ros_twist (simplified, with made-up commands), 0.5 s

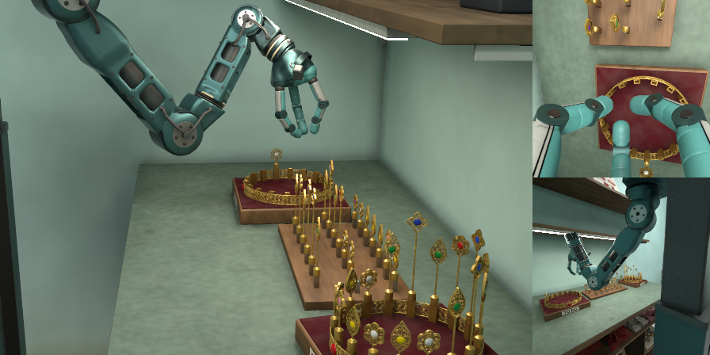R 531 98 200, 23 -11 -97, -85 47 -25, 21, tips 0 -19 153, 17 10 153, -16 9 153. Base. Camera 305 -1393 534, 10 95 -28, 100 -9 1

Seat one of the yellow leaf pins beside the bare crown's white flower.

twist: {linear: {x: 0.059, y: -0.236, z: 0.010}, angular: {x: -0.10, y: -0.13, z: -0.27}}
gripper: {position: 0.021}
thumb: {thumb_x: 0.000, thumb_y: 0.000, thumb_z: 0.000}
index: {index_x: 0.000, index_y: 0.000, index_z: 0.000}
middle: {middle_x: 0.000, middle_y: 0.000, middle_z: 0.000}
cmd_vel: {linear: {x: 0.000, y: 0.000}, angular: {z: 0.000}}
